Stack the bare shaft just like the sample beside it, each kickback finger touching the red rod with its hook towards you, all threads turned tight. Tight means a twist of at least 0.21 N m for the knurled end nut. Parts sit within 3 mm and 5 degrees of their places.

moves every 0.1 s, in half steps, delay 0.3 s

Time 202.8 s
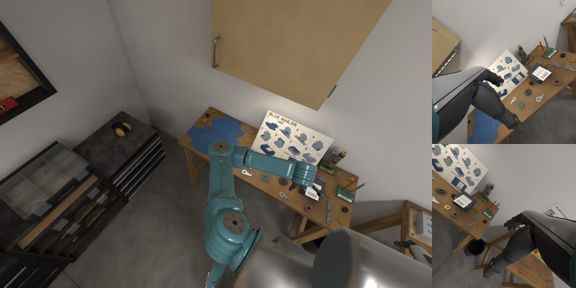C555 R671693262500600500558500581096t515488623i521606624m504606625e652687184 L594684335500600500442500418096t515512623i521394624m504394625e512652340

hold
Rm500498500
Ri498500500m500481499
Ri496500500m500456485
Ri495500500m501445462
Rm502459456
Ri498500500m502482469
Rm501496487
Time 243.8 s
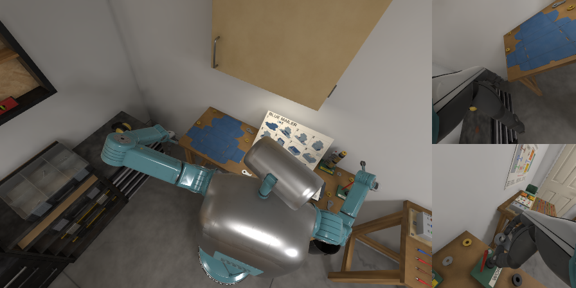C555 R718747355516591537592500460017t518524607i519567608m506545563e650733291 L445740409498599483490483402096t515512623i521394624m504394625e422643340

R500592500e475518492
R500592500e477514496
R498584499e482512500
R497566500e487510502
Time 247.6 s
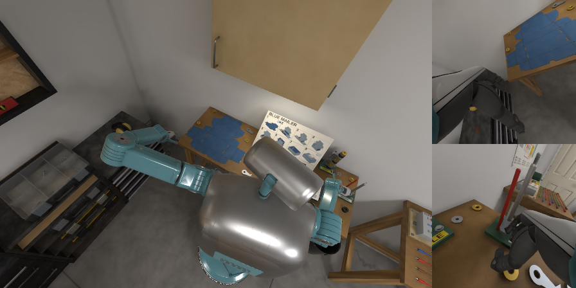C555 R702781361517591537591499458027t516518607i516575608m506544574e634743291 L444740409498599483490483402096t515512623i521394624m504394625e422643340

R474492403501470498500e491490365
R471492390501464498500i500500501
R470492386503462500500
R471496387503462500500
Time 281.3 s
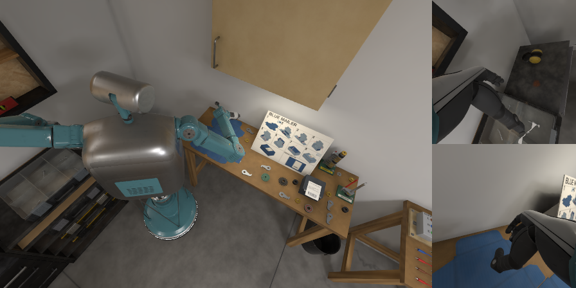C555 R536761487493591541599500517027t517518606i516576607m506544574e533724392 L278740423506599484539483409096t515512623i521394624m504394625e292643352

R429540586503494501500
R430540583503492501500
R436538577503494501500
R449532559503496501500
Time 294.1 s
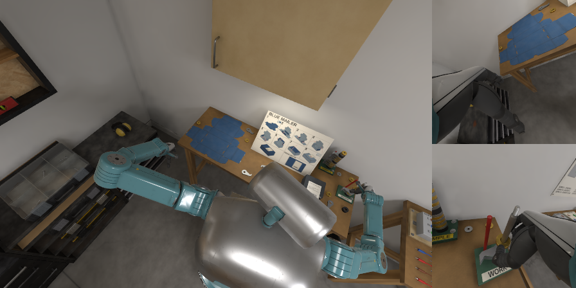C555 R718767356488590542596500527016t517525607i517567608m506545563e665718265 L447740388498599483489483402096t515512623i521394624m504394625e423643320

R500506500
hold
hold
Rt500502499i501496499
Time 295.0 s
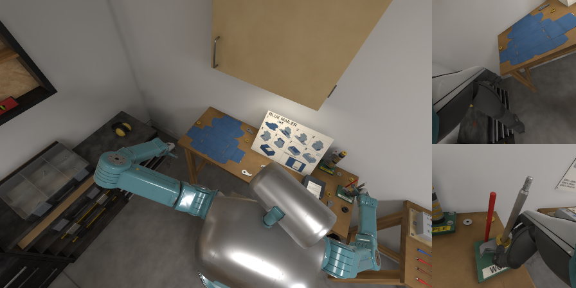C555 R718774356488590542596500527017t517525607i517568609m506545563e662721267 L447740388498599483489483402096t515512623i521394624m504394625e423643320

Rt499494500i499507499m500499504
Rt499496500i499505500m500499506
Rm500500507
Rm500500506
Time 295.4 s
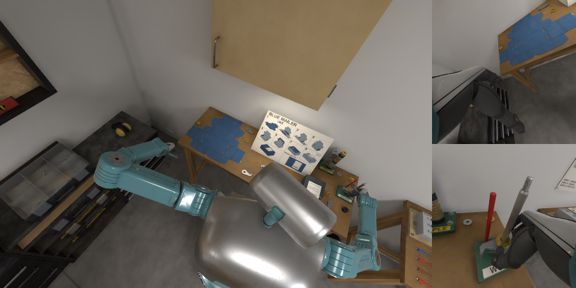C555 R718774356488590543596500527021t517522607i517570608m506545563e662721267 L447740388498599483489483402096t515512623i521394624m504394625e423643320

Rm500500505
Rm500499504
R502494488m500500502
R509482468m500500501
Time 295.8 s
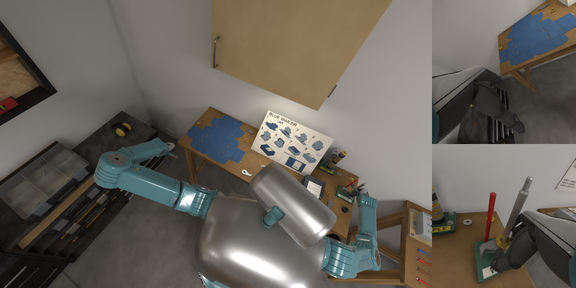C555 R718774356488590542596500527027t516518607i516575608m506544570e662721267 L447740388498599483489483402096t515512623i521394624m504394625e423643320

R502476457
R482476459500498500500
R449478468500494500500
R414478475499490502500
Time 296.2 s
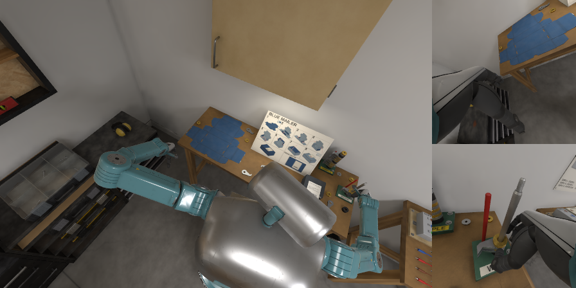C555 R719773353489590542596500527027t516518607i516575608m506544574e663720264 L447740389498599483489483402096t515512623i521394624m504394625e423643320

R391478484499488502500e496488439
R383478493500486500500
R379482501502484501500
R377486506500482503500
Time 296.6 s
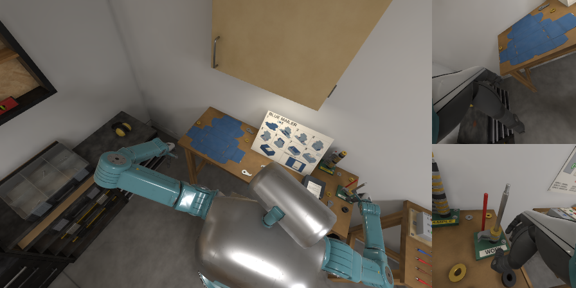C555 R709768345487590542595500530027t516518607i516575608m506544574e663718250 L447740388498599483489483402096t515512623i521394624m504394625e423643320

R379486511500480503500
R379490513499478502500
R379494513500478500500e486520507
R379496516502476501500
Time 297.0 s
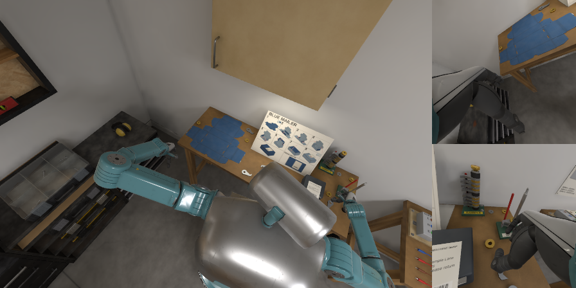C555 R683764345483590540591499541027t516518607i516575608m506544574e661718242 L447740388498599483489483402096t515512623i521394624m504394625e423643320

R379500516500474503500
R379504516500472503500
R381512515502470501500
R383520512500470500500
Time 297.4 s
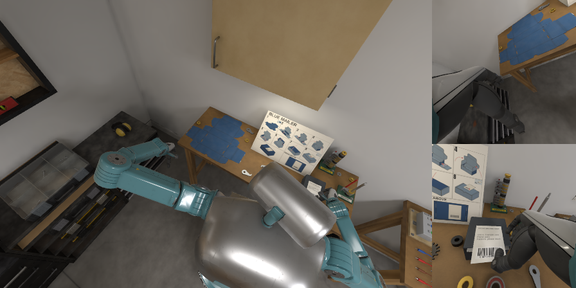C555 R656762347476590537583499555027t516518607i516575608m506544574e657723243 L447740388498599483489483402096t515512623i521394624m504394625e423643320

R389530508500468500500e473528519
R399546502500468503500e477520512
R424554494500472503500
R453552487502478501500
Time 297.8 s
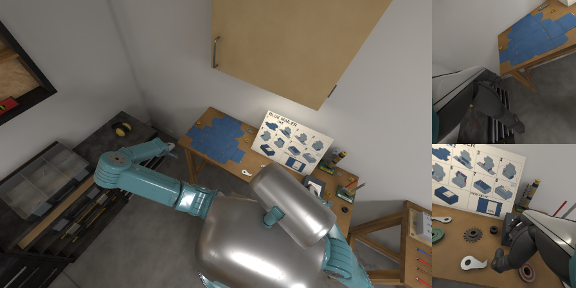C555 R630764350469590531570500571027t516518607i516575608m506544574e651731248 L447740388498599483489483402096t515512623i521394624m504394625e423643320

R479540488502484501500
R494524492
R498512496499496502500
hold
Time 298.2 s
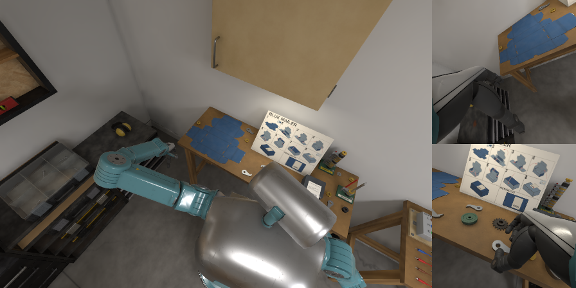C555 R613775349462589524554500584027t516518607i516575608m506544574e646735248 L447740388498599483489483402096t515512623i521394624m504394625e423643320

R502500501
hold
hold
hold
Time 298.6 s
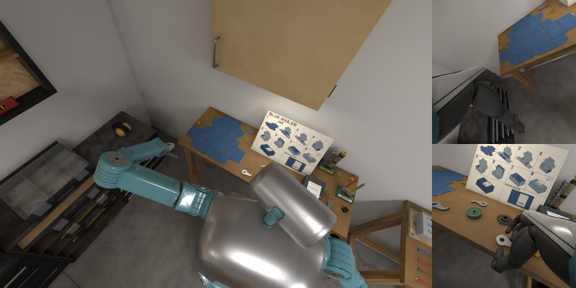C555 R612778348461589522550500587027t516518607i516575608m506544574e647734248 L447740388498599483489483402096t515512623i521394624m504394625e423643320

R507514514
R511530527
R512538529501500498500
R509538523
R505534512
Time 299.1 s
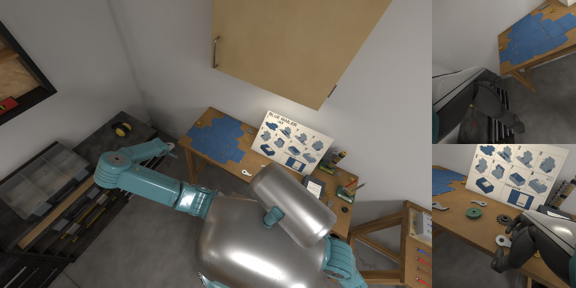C555 R613779349461589523550500587027t516518607i516575608m506544574e647734248 L447740388498599483489483402096t515512623i521394624m504394625e423643320

R502526504
R500516500
hold
hold
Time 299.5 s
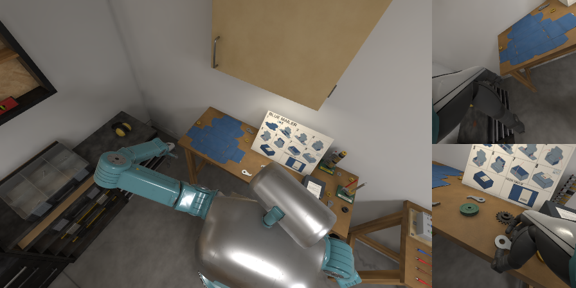C555 R615787354461589523550500587027t516518607i516575608m506544574e644737252 L447740388498599483489483402096t515512623i521394624m504394625e423643320

Ri500500499
Rt500503500i500497500
R501506498t501505500i501495500
R501504498t500505500
Ri501495500
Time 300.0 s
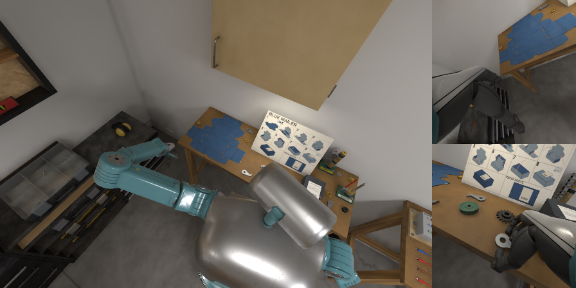C555 R615788354461589523550499587026t516518606i516575607m506544574e644737252 L447740388498599483489483402096t515512623i521394624m504394625e423643320

Ri500495500
Ri500495500
Rt499499500i500498499
Rt499506498i501494497m500500498
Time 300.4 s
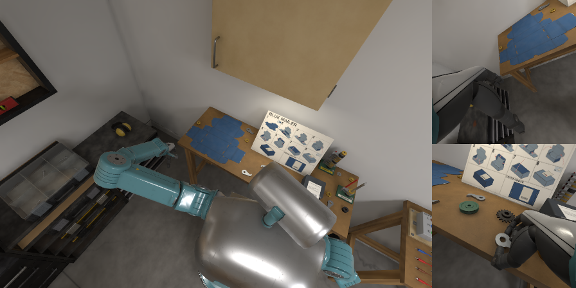C555 R615788354461589523550500587020t517522606i517569608m506544574e644737252 L447740388498599483489483402096t515512623i521394624m504394625e423643320

Rt500512497i502489495m500500497
Rt500513496i502488494m500500497
Rt501515495i503485493m500500497
Ri503484493m500500497
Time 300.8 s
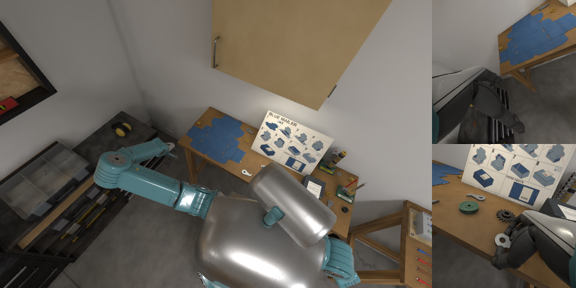C555 R615789354461589523550500587018t518523606i517567607m506544573e644737252 L447740388498599483489483402096t515512623i521394624m504394625e423643320

Rt500515495m500500497
Rm500500497
hold
R502502501m500500497
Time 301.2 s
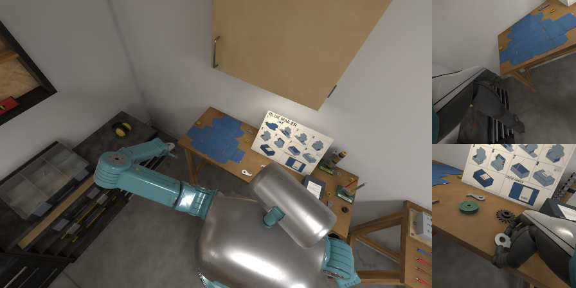C555 R615788354461589523550500587017t518524607i517567608m506544569e644737252 L447740388498599483489483402096t515512623i521394624m504394625e423643320

R502496501
R502484501500502500500t500515494m500500497
R505464507500510500500t500513494i502486493m500501498
R511444512500518500500t501509496i502490496m500501498
R529420519498528499500t500507497i501491497e499504517
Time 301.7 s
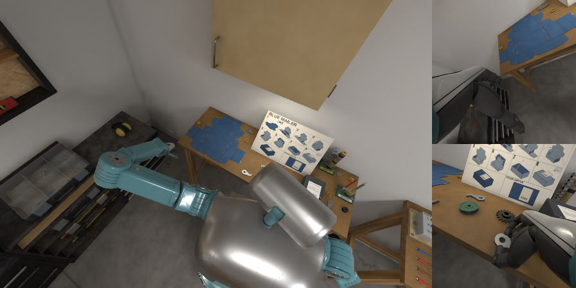C555 R615788354461589523550500587017t517524607i517567608m506544565e644737252 L447740388498599483489483402096t515512623i521394624m504394625e423643320

R546402523498538499500t500508496i502490496e503502531
R566400521498542499500t500510496i502488495
R581406519498544499500t501511495i503487494
R596418513498544499500t501513495i503485493
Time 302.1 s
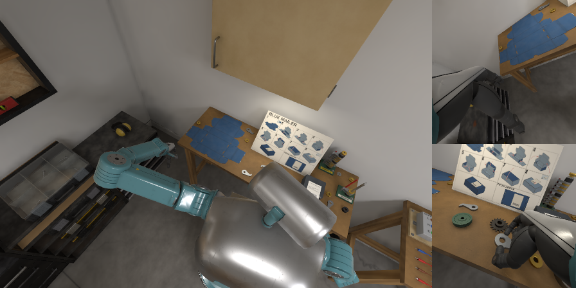C555 R618776357464589527561500579017t517524607i517567608m506545563e644738254 L447740388498599483489483402096t515512623i521394624m504394625e423643320

R604428509498544499500t501515494i503484492
R610440503498544499500
R615448500498544499500e525480532
R618454497498544499500e528476529
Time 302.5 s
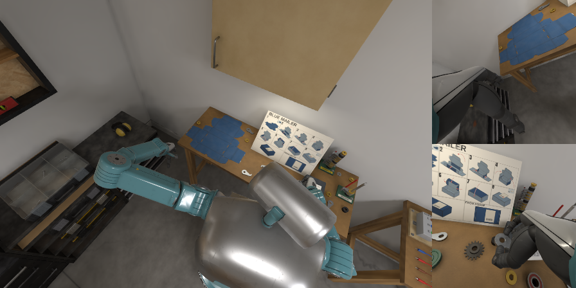C555 R635757361475590536583500556017t517524607i518567609m506545563e645737262 L447740388498599483489483402096t515512623i521394624m504394625e423643320

R619460493497544497500e525476526
R621468487497544497500e522476524
R621472484498544499500e523478522
R622478479498542499500e522476521
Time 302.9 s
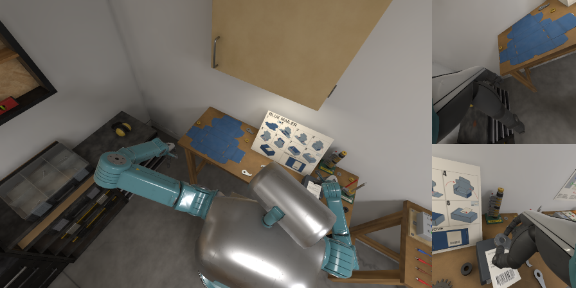C555 R660745361488590542596501527017t517524607i518567608m506545563e650733268 L447740388498599483489483402096t515512623i521394624m504394625e423643320

R621482474498542499500e522474521
R618484468498542499500e520474520
R611488465498542499500e520474520
R588492470498534499500
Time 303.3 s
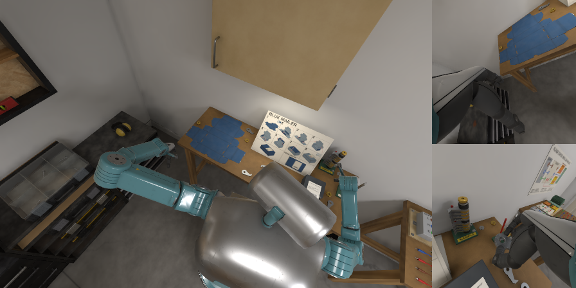C555 R687739358502591542600500495017t517524607i518567608m506545563e655728273 L447740388498599483489483402096t515512623i521394624m504394625e423643320

R565496476498524499500
R537498484500514497500
R518498491500508497500
R507500495
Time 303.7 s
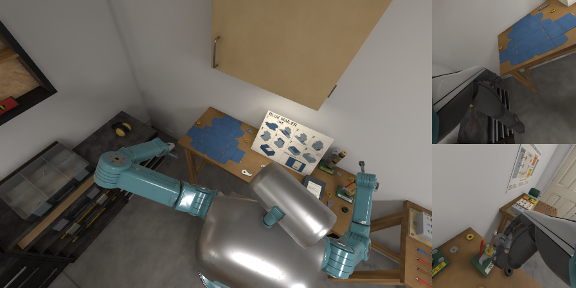C555 R711737351513591538594501466017t517524607i518567608m506545563e659722277 L447740388498599483489483402096t515512623i521394624m504394625e423643320

hold
R500500500
hold
hold
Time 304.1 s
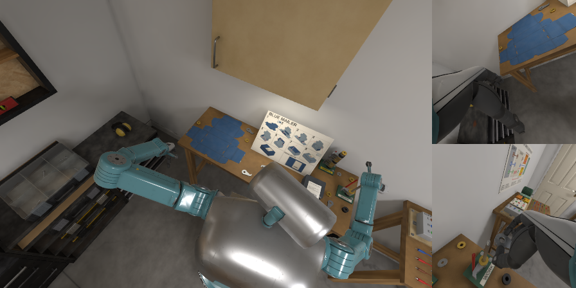C555 R716736348517591537591500459017t517524607i518567608m506545563e660721278 L447740388498599483489483402096t515512623i521394624m504394625e423643320

hold
hold
R499500502
hold
Rt502515493
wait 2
R505506522
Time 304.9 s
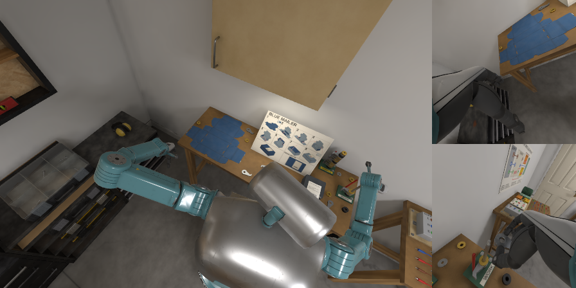C555 R716736348517591537591499459017t517524607i518567608m506545563e660721278 L447740388498599483489483402096t515512623i521394624m504394625e423643320

R512514542
R510522535
R506528515
R503530503502500501500
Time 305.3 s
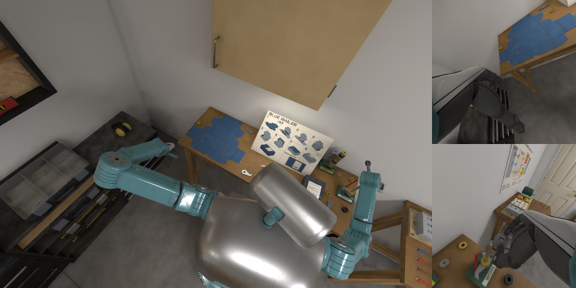C555 R717737352517591537591500459017t517524607i518567608m506545563e660721279 L447740388498599483489483402096t515512623i521394624m504394625e423643320

R500528500
R500530500
R500536500
R498558499
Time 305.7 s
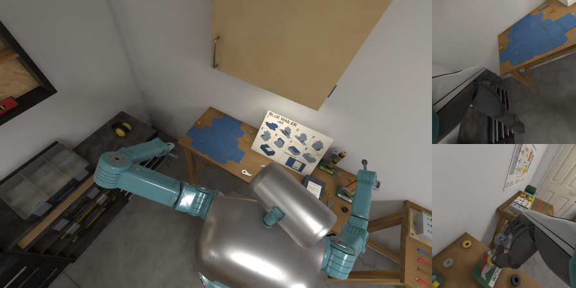C555 R718743355516591537591500459017t517524607i518567608m506545563e658721283 L447740388498599483489483402096t515512623i521394624m504394625e423643320

R497578500e486518491
R499588502e485518493
R499586502e483516499
R500570500
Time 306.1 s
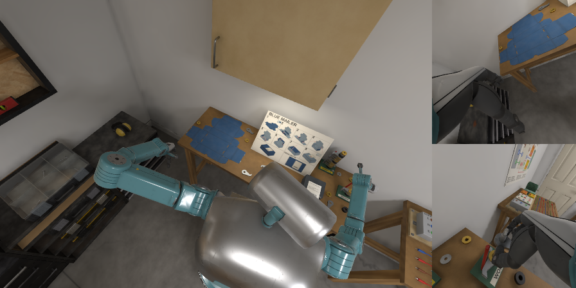C555 R718754355516591537591500459017t518524607i518567608m506545563e656724282 L447740388498599483489483402096t515512623i521394624m504394625e423643320

R500548500
R499524502
hold
hold
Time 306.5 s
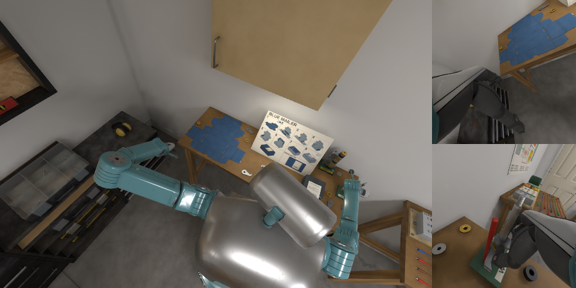C555 R718770355516591537591501459017t517524607i518567609m506545563e653727282 L447740388498599483489483402096t515512623i521394624m504394625e423643320

Rt502511496i502488494
Rt501504499i501496499
Rt500499500i500501500
hold
Rt499497500i499502500
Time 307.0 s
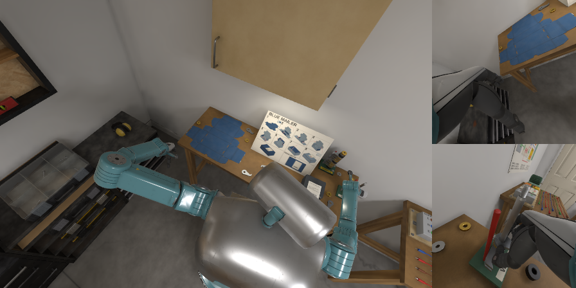C555 R718772355516591537591500459017t517524607i518567609m506545563e652728282 L447740388498599483489483402096t515512623i521394624m504394625e423643320

Rt500497500i500502500
Rt499494500i499507499m500500502
Rt499496500i499507499m500499506
Ri499504499m500498507
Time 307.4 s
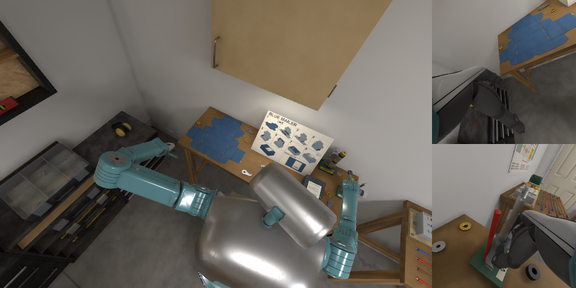C555 R718772355516591537591500459019t517523607i517569609m506545563e652728282 L447740388498599483489483402096t515512623i521394624m504394625e423643320

Rm500499507
Rm500500506
hold
R498500496
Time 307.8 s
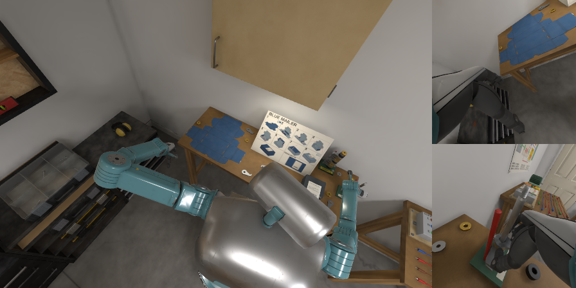C555 R718772355516591537591500459027t516518607i516576608m506543568e652728283 L447740388498599483489483402096t515512623i521394624m504394625e423643320

R487504481
R475508468500498500500m500500501
R459506474
R448502490
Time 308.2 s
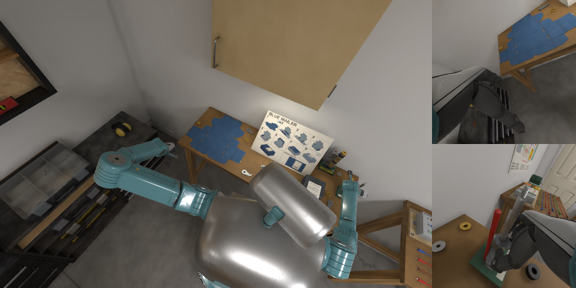C555 R718772355516591537591500459027t516518607i516576608m506543574e652728282 L447740388498599483489483402096t515512623i521394624m504394625e423643320

R446502515
R452502533
R468498544
R481500547
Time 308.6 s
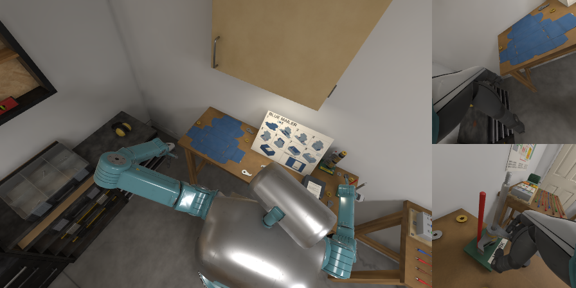C555 R710773350516591538592500460027t516518607i516576608m506543574e650732274 L447740388498599483489483402096t515512623i521394624m504394625e423643320

R492500538
R501500524
hold
R502500504500500500500
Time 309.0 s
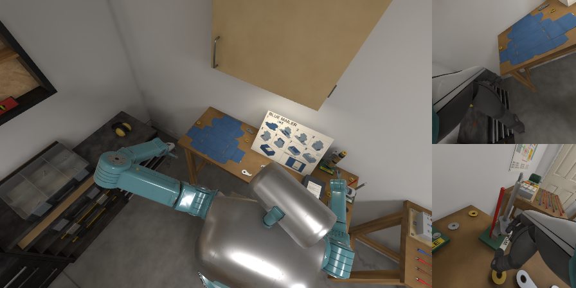C555 R702773358516591537592500460027t516518607i516576608m506543574e646733281 L447740388498599483489483402096t515512623i521394624m504394625e423643320

hold
hold
R494492482500498500500e511502475
R487484466500494500500i500499500
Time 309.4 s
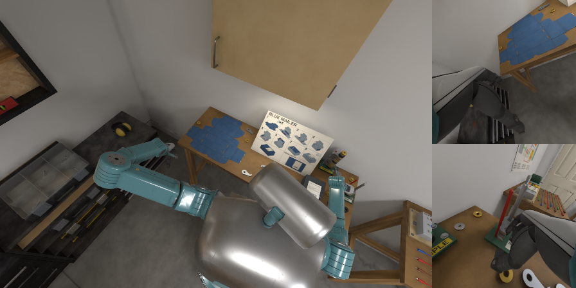C555 R702773361516591537591500460027t516518607i516576608m506543574e646732285 L447740388498599483489483402096t515512623i521394624m504394625e423643320

R486490467500480500500
R484500479502462501500
R482506485502450501500
R479504485502444501500i500501500
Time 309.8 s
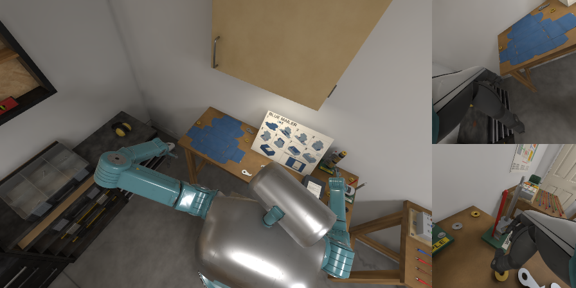C555 R701771358516591537592500461027t516518607i516576608m506543574e647733280 L447740389498599483489483402096t515512623i521394624m504394625e423643320

R476502488503440500500
R472502490503440500500e534466432
R472506492502440501500
R472510492502440501500
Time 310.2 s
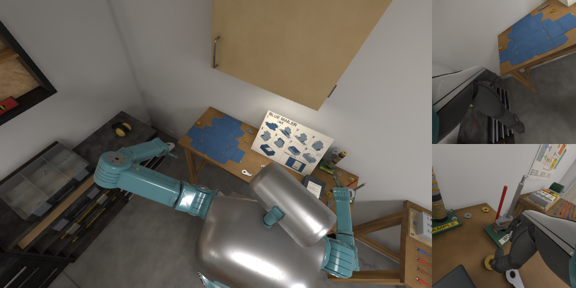C555 R696772354502591541600500494027t516518607i516575608m506543574e651733265 L447740388498599483489483402096t515512623i521394624m504394625e423643320

R475516495502442501500
R480522496503444503500
R490522497503454503500
R497518497502468501500
